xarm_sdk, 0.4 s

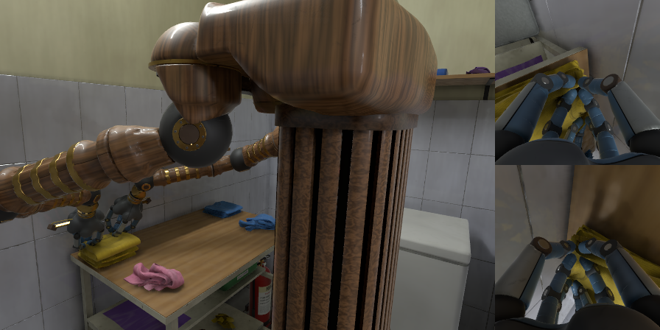R 870 -36 78, 53 18 -83, -74 58 -35, 17, tips 0 -18 179, 16 0 179, 0 19 179, -16 0 179. L 869 94 73, 53 -17 -83, 73 59 35, 11, tips 0 15 179, 18 0 179, 0 -15 180, -16 0 179. Base. Camera -287 607 592, 57 -80 -17, -81 -59 3
right.set_servo_cartesian([869.7, -35.9, 77.9, -156.9, 26.0, -117.5])
right.set_gripper_position(75)
right.move_thumb(0.0, -18.4, 178.7)
right.move_index(16.4, -0.1, 179.5)
right.move_middle(-0.2, 18.5, 179.3)
right.move_ring(-15.9, 0.0, 179.3)
left.set_servo_cartesian([868.9, 93.6, 73.4, 157.2, 26.0, 118.2])
left.set_gripper_position(46)
left.move_thumb(0.0, 15.5, 179.2)
left.move_index(18.4, 0.0, 179.2)
left.move_middle(0.0, -14.8, 179.7)
left.move_ring(-15.8, 0.2, 179.5)
base.move(0.0, 0.0, 0.0)

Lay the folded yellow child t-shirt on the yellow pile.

right.set_servo_cartesian([868.4, -34.5, 75.4, -156.9, 26.0, -117.5])
right.set_gripper_position(0)
right.move_thumb(0.0, -10.2, 178.8)
right.move_index(8.0, 0.2, 178.4)
right.move_middle(0.0, 10.3, 178.3)
right.move_ring(-7.6, 0.0, 178.8)
left.set_servo_cartesian([866.8, 92.4, 70.1, 157.2, 26.0, 118.2])
left.set_gripper_position(0)
left.move_thumb(0.0, 6.6, 179.2)
left.move_index(9.0, -0.5, 178.7)
left.move_middle(0.3, -4.7, 180.2)
left.move_ring(-6.1, 0.2, 178.8)
base.move(0.1, 0.1, 0.0)
